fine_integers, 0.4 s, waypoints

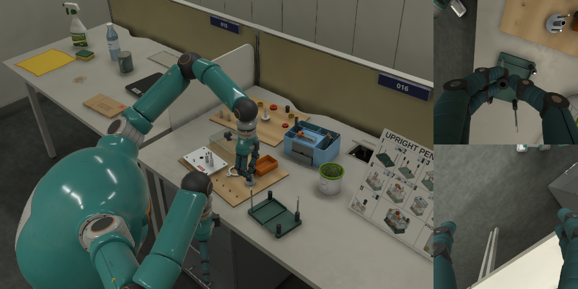R 343 -265 225, 0 0 -100, 0 100 0, 126, tips 0 -75 146, 12 74 147, -12 74 147. L 497 109 176, 0 -3 -100, 67 74 -3, 5, tips 0 11 146, 12 -10 147, -12 -12 147. Base. Camera 389 -1113 1196, 1 81 -59, 100 -6 -7
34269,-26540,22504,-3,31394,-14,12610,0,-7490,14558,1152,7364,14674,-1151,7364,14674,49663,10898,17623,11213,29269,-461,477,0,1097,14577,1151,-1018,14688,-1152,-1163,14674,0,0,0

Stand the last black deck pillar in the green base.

34281,-26516,22515,-2,31391,1,12610,0,-7487,14559,1152,7360,14675,-1151,7360,14675,50821,9036,17095,11215,29298,-605,0,0,407,14281,1151,-587,14514,-1151,-801,14514,-12,25,-4
